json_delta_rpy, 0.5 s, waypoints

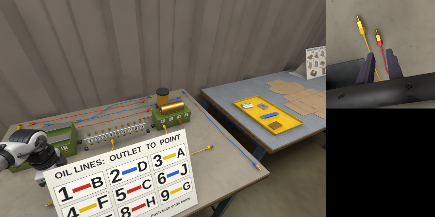R 647 216 79, 0 0 -100, 100 -1 0, 23. Base. Camera 250 -32 631, 74 -30 -61, -37 -93 0

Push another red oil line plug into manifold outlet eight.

{"arm": {"position": {"x": -2.3, "y": 8.0, "z": -14.6}, "rotation": {"roll": 0.2, "pitch": -0.1, "yaw": 0.5}}}
